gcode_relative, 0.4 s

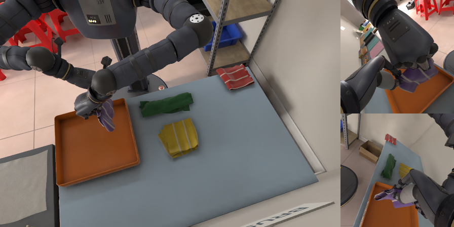R 414 5 208, 0 0 -100, -2 100 0, 0, tips 13 34 125, 23 47 125, 4 47 126, -10 43 56, -22 42 51. L 509 8 209, 0 0 -100, -2 100 0, 0, tips 15 -34 125, 25 -48 125, 8 -49 126, -10 -43 56, -22 -42 51. Base. Camera 849 302 847, -45 -2 -89, 1 100 -3

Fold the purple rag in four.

T2 G91 G1 X0.0 Y-0.7 Z0.0
M100 (base) -0.1 0.0 9.5
